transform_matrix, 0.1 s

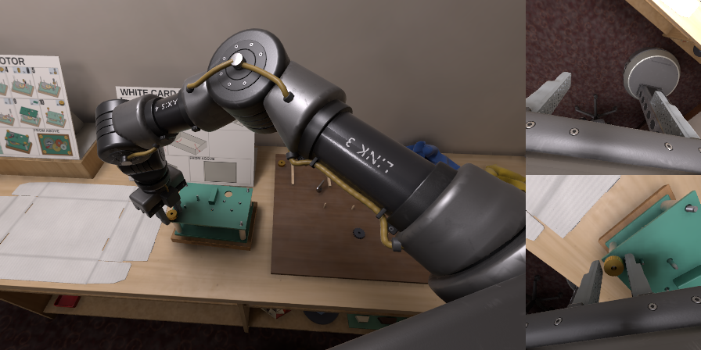R 525 95 117, 0 0 -100, 65 -76 0, 32. L 295 459 312, 0 0 -100, 0 -100 0, 110. Base. Head -17 48. Camera 125 -22 653, 64 -19 -75, -29 -96 0
right matrix: 0.757 0.654 0.001 0.525 0.654 -0.757 -0.003 0.095 -0.001 0.003 -1.000 0.117; gripper: 0.032
left matrix: 1.000 0.000 0.000 0.295 0.000 -1.000 0.000 0.459 0.000 0.000 -1.000 0.312; gripper: 0.110
base: 0.000 0.000 0.000
head: -0.294 0.842

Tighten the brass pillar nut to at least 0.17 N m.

right matrix: 0.337 0.942 0.002 0.525 0.942 -0.337 0.006 0.095 0.006 0.000 -1.000 0.117
left matrix: 1.000 0.000 0.000 0.295 0.000 -1.000 0.000 0.459 0.000 0.000 -1.000 0.311
